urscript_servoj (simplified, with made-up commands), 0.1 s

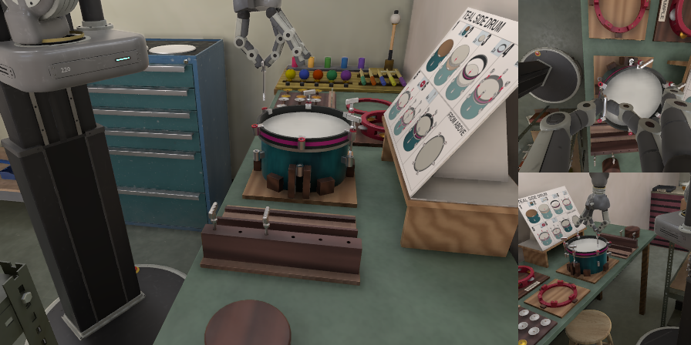R joints -42 16 17 122 -24 45 26, 319 383 276, 9 5 -99, 86 49 10, 2, tips 0 -14 175, 30 103 174, 0 11 177, -30 95 176. Torso joints 891. Base. Camera 954 -342 468, -59 65 -47, 75 66 -2
servoj([-0.7295, 0.2779, 0.3052, 2.1227, -0.4175, 0.7847, 0.4596])
rq_move(252)
set_thumb([0.000, -0.014, 0.175])
set_index([0.030, 0.103, 0.174])
set_middle([0.000, 0.011, 0.177])
set_ring([-0.030, 0.095, 0.176])
set_torso([0.891])
set_base([0.000, 0.000, 0.0000])

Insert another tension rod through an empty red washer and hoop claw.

servoj([-0.7350, 0.2928, 0.3004, 2.1309, -0.4220, 0.7575, 0.4797])
rq_move(255)
set_thumb([0.000, -0.001, 0.170])
set_index([0.030, 0.109, 0.170])
set_middle([0.000, -0.008, 0.168])
set_base([0.000, 0.000, 0.0003])
